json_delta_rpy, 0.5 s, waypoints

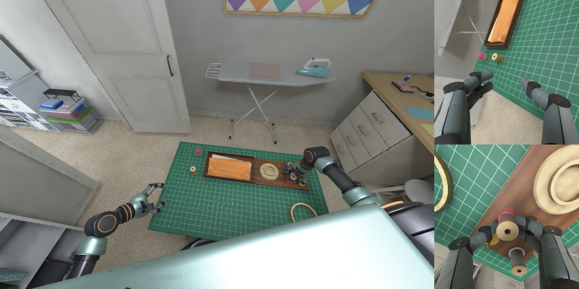R 364 -495 836, 0 0 -100, 94 34 0, 25, tips 0 -22 145, 12 20 147, -12 20 146. L 384 178 935, 50 -59 -64, -79 0 -62, 46, tips 0 32 146, 12 -31 147, -12 -31 147. Base. Head -12 53. Camera 124 -16 1587, 59 -12 -80, -21 -98 0

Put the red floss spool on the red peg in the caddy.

{"right": {"position": {"x": -0.3, "y": -0.4, "z": -8.5}, "rotation": {"roll": -0.1, "pitch": 0.0, "yaw": 0.0}, "grip": 0.08, "thumb": {"thumb_x": 0.0, "thumb_y": 6.0, "thumb_z": -2.0}, "index": {"index_x": 0.0, "index_y": -6.0, "index_z": -2.0}, "middle": {"middle_x": 0.0, "middle_y": -5.0, "middle_z": -2.0}}, "left": {"position": {"x": -0.1, "y": -0.3, "z": 0.1}, "rotation": {"roll": -0.1, "pitch": 0.0, "yaw": 0.0}, "thumb": {"thumb_x": 0.0, "thumb_y": 0.7, "thumb_z": 0.0}, "index": {"index_x": 0.0, "index_y": -0.6, "index_z": 0.0}, "middle": {"middle_x": 0.0, "middle_y": 0.1, "middle_z": 0.0}}, "base": {"forward": -0.1, "left": -0.1, "turn_left": 0.0}, "head": {"pan": 0.2, "tilt": 0.0}}
